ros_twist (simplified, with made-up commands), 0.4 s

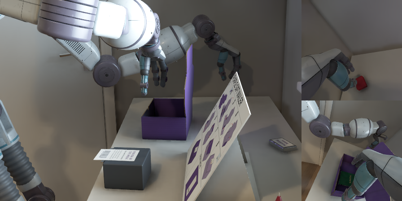R 533 8 186, -6 3 -100, 36 93 1, 108, tips 22 -6 153, 30 123 155, 6 122 154. L 851 388 128, 0 0 -100, -87 -48 0, 26, tips 21 -34 153, 30 -81 155, 6 -81 154. Base. Camera 601 -1442 543, -5 96 -27, 100 4 -4

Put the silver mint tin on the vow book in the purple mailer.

right_twist: {linear: {x: -0.028, y: -0.163, z: 0.172}, angular: {x: 0.08, y: 0.22, z: -0.87}}
right_gripper: {position: 0.108}
right_thumb: {thumb_x: 0.000, thumb_y: 0.000, thumb_z: 0.000}
right_index: {index_x: 0.000, index_y: 0.000, index_z: 0.000}
right_middle: {middle_x: 0.000, middle_y: 0.000, middle_z: 0.000}
left_twist: {linear: {x: 0.000, y: 0.000, z: 0.000}, angular: {x: 0.00, y: 0.00, z: 0.00}}
left_gripper: {position: 0.027}
left_thumb: {thumb_x: 0.000, thumb_y: 0.000, thumb_z: 0.000}
left_index: {index_x: 0.000, index_y: 0.000, index_z: 0.000}
left_middle: {middle_x: 0.000, middle_y: 0.000, middle_z: 0.000}
cmd_vel: {linear: {x: 0.000, y: 0.000}, angular: {z: 0.000}}
